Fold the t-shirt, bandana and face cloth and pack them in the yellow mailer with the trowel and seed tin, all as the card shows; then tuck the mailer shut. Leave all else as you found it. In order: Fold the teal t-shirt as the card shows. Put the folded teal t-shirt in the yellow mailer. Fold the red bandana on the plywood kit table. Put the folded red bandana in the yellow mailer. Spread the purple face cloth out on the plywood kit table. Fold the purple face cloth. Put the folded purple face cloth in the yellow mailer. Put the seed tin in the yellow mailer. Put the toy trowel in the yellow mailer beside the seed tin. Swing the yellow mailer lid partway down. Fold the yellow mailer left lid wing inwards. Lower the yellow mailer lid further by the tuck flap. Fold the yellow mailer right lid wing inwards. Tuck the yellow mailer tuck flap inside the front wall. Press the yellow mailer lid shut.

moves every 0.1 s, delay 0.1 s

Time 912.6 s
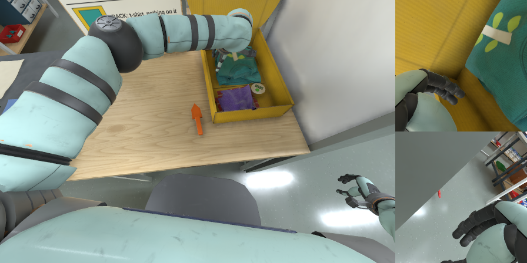C567 R628636254500600499557501582030t513518605i518561606m503561606e595579165 L517598372480598501504501400066t513500604i518422605m503421605e460542316 E507555

L498488494501503498500
L498491495501503498500
L498494497
hold
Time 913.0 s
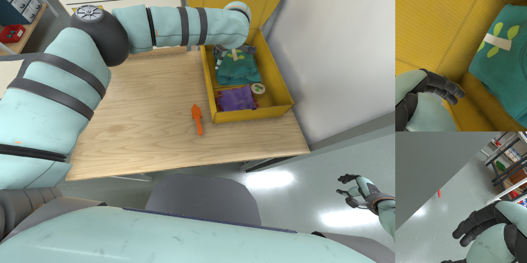C567 R628636254500600499557501582030t513518605i518561606m503561606e595579165 L516594370483598503499502400066t513500604i518422605m503421605e454539317 E507555

hold
hold
hold
L496497496500502500500t500495500i500503500m500503500
L492496492500505499500t500489500i500508500m500509500
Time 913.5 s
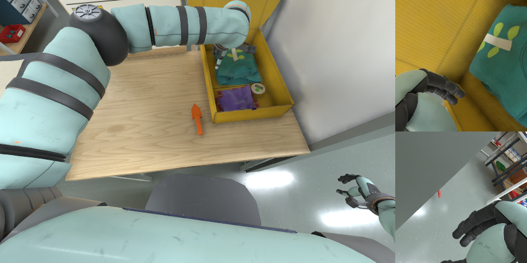C567 R628636254500600499557501582030t513518605i518561606m503561606e595579165 L516594369483598503498502400066t513500604i518422605m503421605e454539317 E507555

L488495490500507498500t500487500i500512500m500512500
L486495488500508498500t500494500i500510500m500511500
L485495486500509497500t500495500i500505500m500505500
L485495485500511497500t500499500i500501500m500501500e469496499
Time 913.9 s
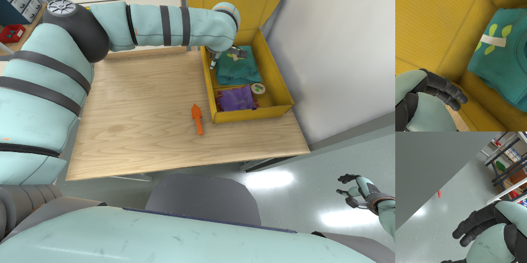C567 R628636254500600499557501582030t513518605i518561606m503561606e595579165 L511592365486599505487503401043t513489604i518434605m504433605e445538318 E507555

L484496483499512497500t500493500i500503500m500501500e469496498
L483496482499512497500t500501500i500501500m500501500
L483496481500513497500t500496500i500504500m500503500
L483496479500515496500t500501500i499500500m500501500
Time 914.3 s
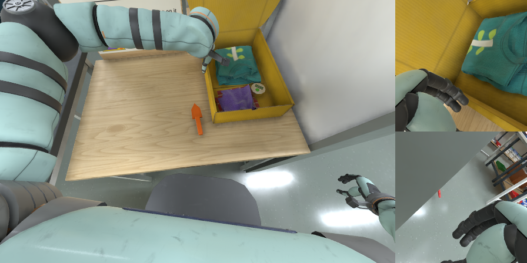C567 R628636254500600499557501582030t513518605i518561606m503561606e595579165 L506591359491599507471504404038t513486604i518435605m504434605e430536317 E507555

L484496477500516496500
L485497477500516496500t500501500i500499500
L487498476499516495500
L490498475499516495500
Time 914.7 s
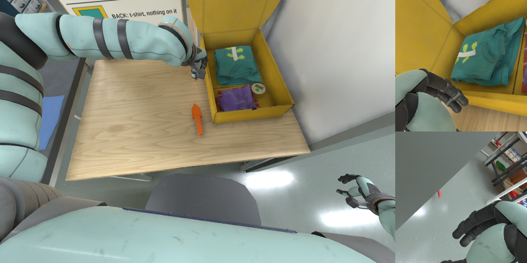C567 R629636254500600499557501582030t513518605i518561606m503561606e595579165 L499590349499600509450507414038t513486604i517436605m504436605e415537313 E507555

L493498475500517496500
L495499474500518496500
L497501473500517497500
L498503472501517498500
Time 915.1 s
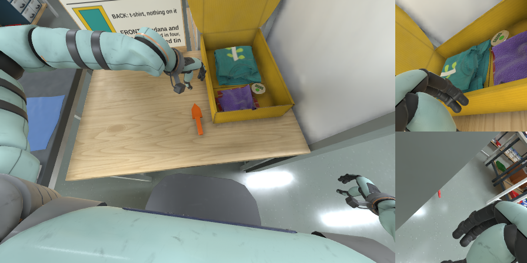C567 R629636255500600499557501582030t513518605i518561606m503561606e596579165 L496590337508599508427512432038t513486604i518436605m504436605e403539308 E507555

L499504472501517498500
L499506472500517498500
L500507473500516498500
L500508475500515498500
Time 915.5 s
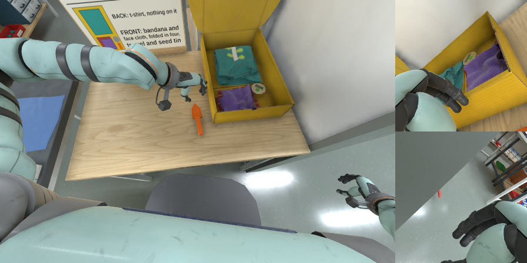C567 R629636255500600499557501582030t513518605i518561606m503561606e596579165 L496592326512599507414514451038t513486604i518436605m504436605e398541304 E507555

L501509478500515498500
L501510481501514499500e498502499
L501511485501511499500e500502500
L501512488500508499500
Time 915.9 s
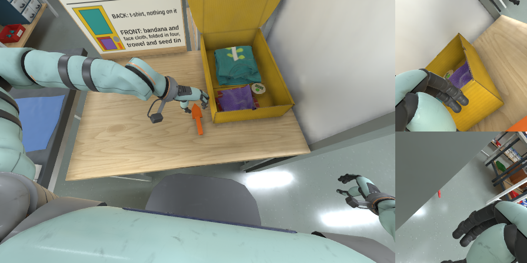C567 R629636255500600499557501582030t513518605i518561606m503561606e596579165 L497597315516599505405517474038t513486604i518436605m504436605e396543303 E507555

L502514490500506500500
L502516492500504500500
L502515494499503500500
L502513496500503500500
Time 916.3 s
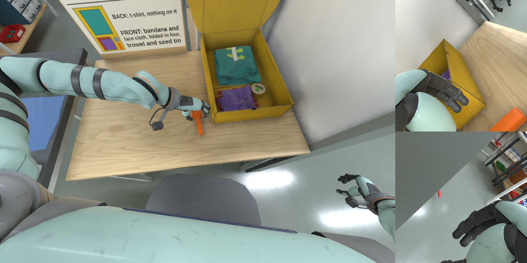C567 R629636255500600499557501582030t513518605i518561606m503561606e596580166 L498605312517598503403518482038t513486604i518436605m504436605e396547303 E507555

L501507497
hold
hold
hold
L499493500500499500500t500495500i500505500m500505500
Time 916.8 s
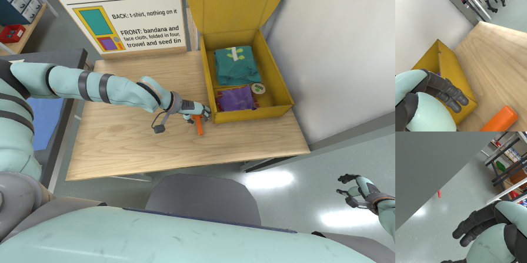C567 R629636255500600499557501582030t513518605i518561606m503561606e596580166 L498608311517598503403517484038t513486604i518436605m504436605e397550304 E507555

L499487501500498500500
L499484502499497501500i500506500m500505500
L499482502499497502500t500496500i500505500m500505500
L499481502500496501500
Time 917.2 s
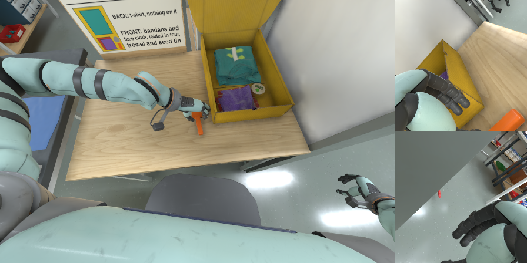C567 R629636255500600499557501582030t513518605i518561606m503561606e596580166 L498603312516599503403517481029t513482604i518441606m504440605e397547304 E507555

L499482503500496501500t500497500
L499484505500496501500t500499500i500502500
L500487506500495502500t500495499i500504499m500502499
L504490508499495502500t499500500i500500499m500501500
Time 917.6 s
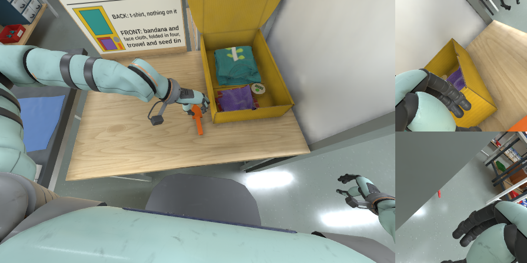C567 R629636255500600499557501582030t513518605i518561606m503561606e596580166 L498596313514599504404515475022t513479604i518444606m504444605e397541304 E507555

L509492510499495501500t500496499i500502499m500502499
L515492513500495501500t500500501i500498501m500499501
L521493515500494502500t500497500i500501500m500501500
L527493517500494502500t500501501i500498501m500499501
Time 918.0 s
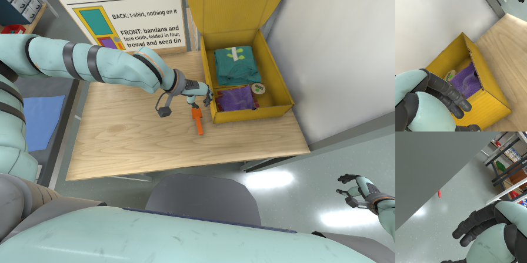C567 R629636255500600499557501582030t513518605i518561606m503561606e596580166 L501593317512599503406512468018t513476604i518446605m504445605e402539307 E507555

L530494518500494502500t500501500i500499500
L532495519500494501500m500499500
L533496519500494501500
L532497518500494501500
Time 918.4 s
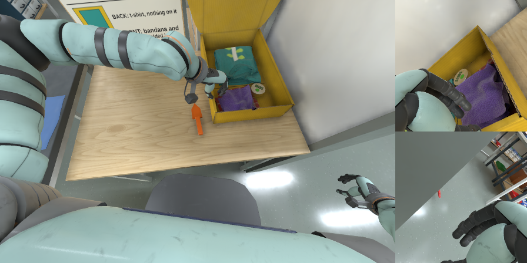C567 R629636255500600499557501582030t513518605i518561606m503561606e595580165 L513591325508600503409509460019t513477604i518445605m504445606e417539314 E507555

L530498518500494501500
L530500518499494501500
L531501518500494501500
L532502517500494501500
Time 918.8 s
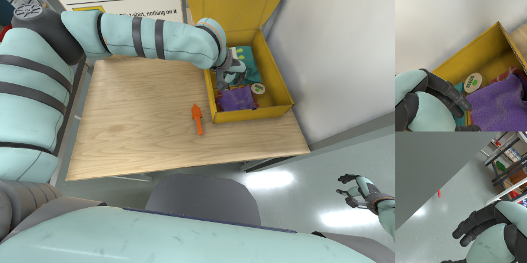C567 R628636255500600499557501582030t513518605i518561606m503561606e595580165 L528590334506600502413506451020t513477604i518445605m504444605e433539318 E507555

L532502517500495501500
L530503517500495501500
L529504515500495501500
L526504513500495501500
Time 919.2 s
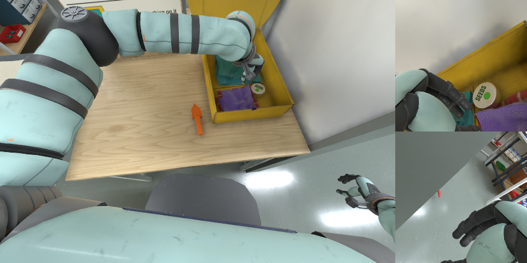C567 R628636255500600499557501582030t513518605i518561606m503561606e595580165 L544592343502600501418502443020t513477604i518445605m504444605e450540318 E507555

L523505512500495500500
L520506510500495500500
L517507507500496501500
L514510506501497500500
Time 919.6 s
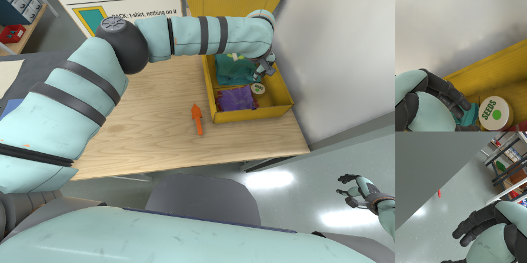C567 R628636255500600499557501582030t513518605i518561606m503561606e595580165 L554594348501600500422501438020t513477604i518445605m504444605e465543315 E507555

L511514505501498500500
L508519503
L506522501
L504520500
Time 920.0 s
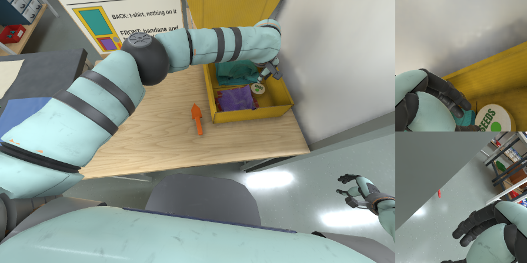C567 R628636255500600499557501582030t513518605i518561606m503561606e595580165 L560602351500600499424499435020t513477604i518445605m504444605e473547311 E507555

L501517500
L499514499
L498511499
L499506499
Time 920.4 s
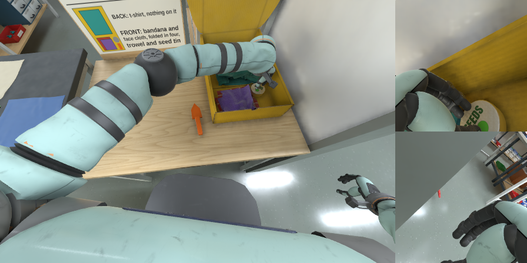C567 R628636255500600499557501582030t513518605i518561606m503561606e595580165 L562610351500600500424500435020t513477604i518445605m504444605e476553309 E507555

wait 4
Li500499500
L498499499
hold
L497499499
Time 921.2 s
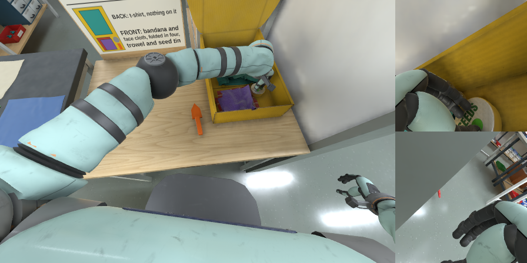C567 R628636255500600499557501582030t513518605i518561606m503561606e595580165 L562612351500600500424500435020t513477604i518444605m504444605e477554308 E507555

L496499500
L496499500
L496499499
L496499499
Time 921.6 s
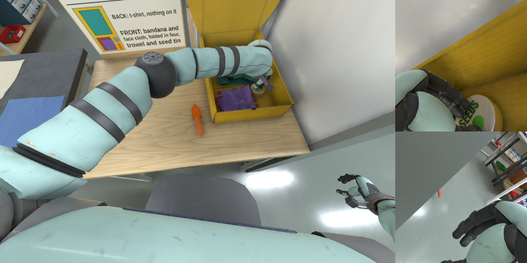C567 R628636255500600499557501582030t513518605i518561606m503561606e595580165 L561612352500600500424500435020t513477604i518444605m504444605e475554309 E507555

L496500500
L496500500i500500501
L496499500t499500501
L495500500i500501500
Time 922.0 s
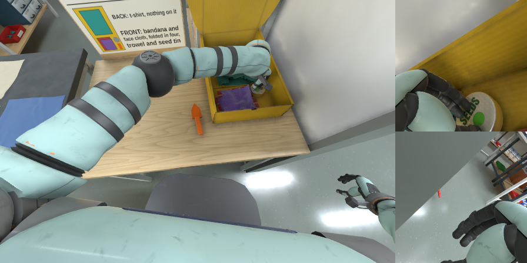C567 R628636255500600499557501582030t513518605i518561606m503561606e595580166 L560612352500600500424500435020t513477604i518444606m504444605e474554310 E507555

L495500500
hold
Lt500501499
hold
hold
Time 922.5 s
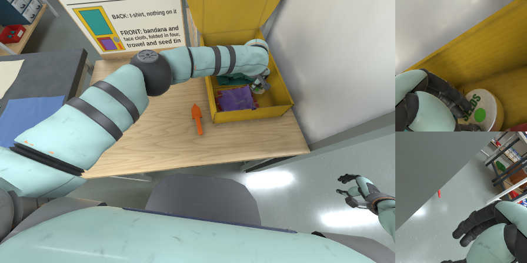C567 R628636255500600499557501582030t513518605i518561606m503561606e595580166 L558612352500600500424500435019t513476605i518445605m504444605e473554310 E507555

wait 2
L499497499i500499500
L499494499
L499491499
L499489499
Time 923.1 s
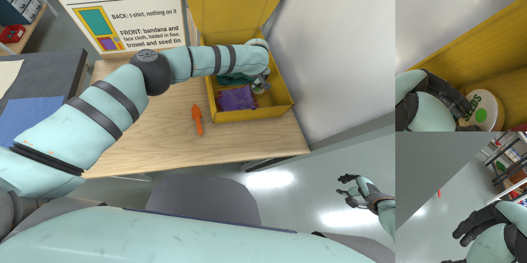C567 R628636255500600499557501582030t513518605i518561606m503561606e595580165 L558612352500600500424500435020t513477604i518444605m504444605e473554310 E507555

L499488499
L499488499
L499490499
L499492499
